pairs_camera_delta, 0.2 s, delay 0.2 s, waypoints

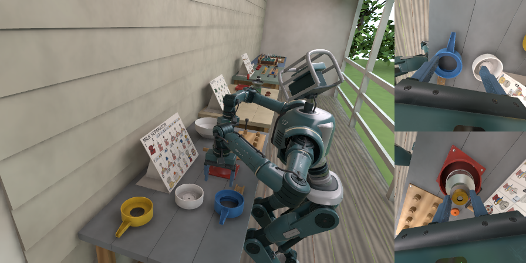R 158 34 1372, -5 91 40, -90 13 -41, 40. L 85 193 1004, -4 92 40, -94 -17 28, 89. Base. Camera 1497, 4 -92 -40

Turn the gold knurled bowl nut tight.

R: position x=+0 y=+0 z=+0 rotation rx=+2.3 ry=-44.5 rz=-19.7 | L: position x=+0 y=+0 z=+1 rotation rx=-0.1 ry=+0.0 rz=+0.0 | base forward=+0 left=+0 turn_left=+0.0
